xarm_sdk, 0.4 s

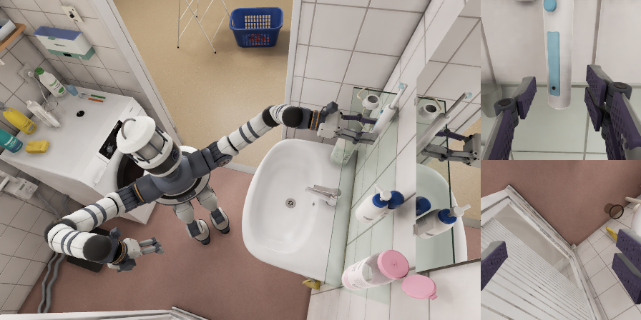R 338 -187 1145, 2 14 -99, -6 99 13, 109. L 394 609 1375, 68 73 -1, 73 -68 0, 54. Camera 651 102 2053, -46 16 -87, 46 88 -9
right.set_servo_cartesian([337.8, -186.6, 1144.8, 172.3, 1.6, -176.7])
right.set_gripper_position(769)
left.set_servo_cartesian([394.1, 608.9, 1375.1, -162.4, -89.5, 29.4])
left.set_gripper_position(380)

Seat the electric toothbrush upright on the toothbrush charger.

right.set_servo_cartesian([325.0, -126.6, 1176.9, 155.8, 3.3, -172.9])
right.set_gripper_position(368)
left.set_servo_cartesian([408.5, 624.2, 1372.8, -203.5, -89.9, 70.6])
